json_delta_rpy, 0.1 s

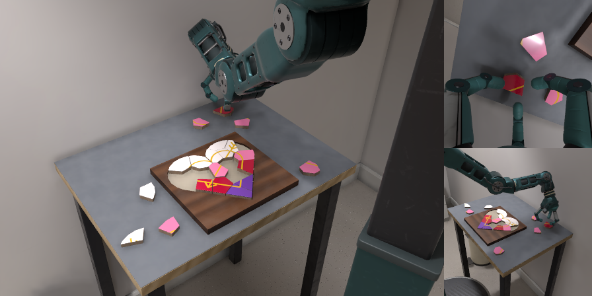R 476 -376 37, -1 1 -100, 38 92 1, 51, tips 0 -34 139, 29 17 138, -29 17 138. Base. Camera -137 568 731, 44 -66 -61, -83 -55 0

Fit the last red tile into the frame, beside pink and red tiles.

{"arm": {"position": {"x": 1.1, "y": -2.1, "z": -3.1}}}
